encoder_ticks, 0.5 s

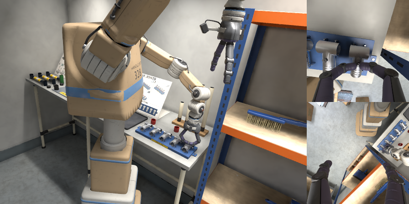R joints 149 12 -121 86 -84 58 60, 364 -189 541, 0 0 -100, 0 100 0, 126, tips 0 -74 146, 0 74 147. L joints 67 3 -103 55 -65 -11 -62, 399 125 48, -1 0 -100, 91 -42 -1, 5, tips 0 11 130, 0 -10 130. Torso joints 697. Base. Camera 155 -788 670, 2 92 -39, 99 2 10
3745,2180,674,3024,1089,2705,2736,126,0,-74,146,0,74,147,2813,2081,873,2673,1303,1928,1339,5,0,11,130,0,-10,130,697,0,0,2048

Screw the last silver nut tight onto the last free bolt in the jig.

3745,2180,674,3024,1089,2705,2736,126,0,-74,146,0,74,147,2891,2056,678,2727,1414,2055,742,0,0,7,127,0,-3,127,697,0,0,2048
